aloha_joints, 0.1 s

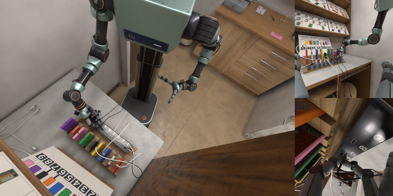R joints 7 8 85 45 -76 157, 514 -149 941, 26 59 -76, -89 -17 -43, 48, tips 0 -12 146, 12 104 128, -12 4 143. L joints -54 22 95 147 -76 -60, 166 170 1047, 56 -80 20, -81 -58 -5, 126, tips 0 96 132, 12 -103 128, -12 -103 128. Torso joints 906. Base. Camera 666 128 1848, -44 -3 -90, -32 94 12
[-0.943, 0.386, 1.667, 2.563, -1.323, -1.055, 1.00, 0.000, 0.096, 0.132, 0.012, -0.103, 0.128, -0.012, -0.103, 0.128, 0.116, 0.133, 1.476, 0.791, -1.334, 2.741, 0.38, 0.000, -0.012, 0.146, 0.012, 0.104, 0.128, -0.012, 0.004, 0.143, 0.906, 0.000, 0.000, 0.000]

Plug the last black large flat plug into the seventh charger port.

[-0.942, 0.386, 1.666, 2.563, -1.324, -1.055, 1.00, 0.000, 0.096, 0.132, 0.012, -0.103, 0.128, -0.012, -0.103, 0.128, 0.123, 0.128, 1.443, 0.788, -1.311, 2.718, 0.26, 0.000, 0.006, 0.137, 0.012, 0.104, 0.128, -0.012, -0.015, 0.131, 0.906, 0.000, 0.000, 0.000]
